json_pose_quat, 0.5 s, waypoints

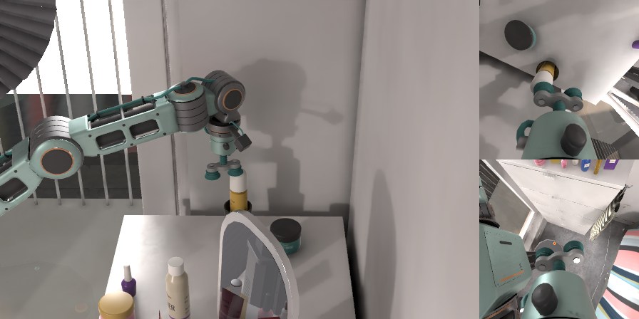R 377 -77 239, 9 56 -82, 99 -17 -1, 40. L 384 778 162, 1 -2 -100, -51 -86 2, 40. Camera 1395 -118 1091, -61 57 -55, 69 73 -1
{"right": {"position": [0.377, -0.077, 0.239], "rotation": [0.196, -0.731, -0.614, -0.224], "gripper": 0.040}, "left": {"position": [0.384, 0.778, 0.162], "rotation": [0.010, 0.964, -0.265, 0.006], "gripper": 0.040}}

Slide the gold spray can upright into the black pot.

{"right": {"position": [0.376, -0.078, 0.239]}, "left": {"position": [0.382, 0.777, 0.162], "rotation": [0.014, 0.964, -0.265, 0.006]}}
